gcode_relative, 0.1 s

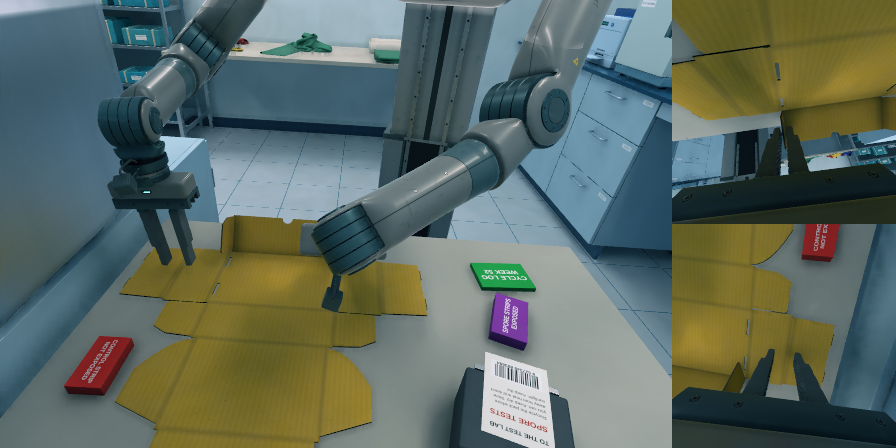R 511 -389 38, -2 8 -100, 24 -97 -8, 35. L 395 -103 66, -77 -23 -60, 28 -96 2, 10. Base. Camera 954 46 488, -80 -23 -55, -30 95 4

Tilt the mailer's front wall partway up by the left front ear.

T2 G91 G1 X0.0 Y0.0 Z0.0 A0.0 B0.0 C0.0 S21.9
